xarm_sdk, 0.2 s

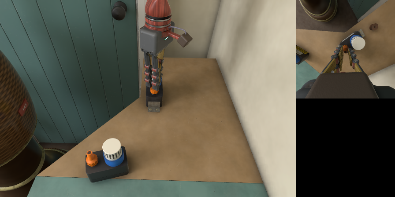R 649 -7 104, -1 0 -100, 63 78 -1, 17. Camera 592 -479 498, 5 71 -71, 100 -7 0
arm.set_servo_cartesian([648.7, -7.1, 104.0, -179.4, -0.3, 141.2])
arm.set_gripper_position(112)

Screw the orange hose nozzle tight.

arm.set_servo_cartesian([648.0, -7.7, 103.3, -179.4, -0.3, 160.2])
arm.set_gripper_position(2)
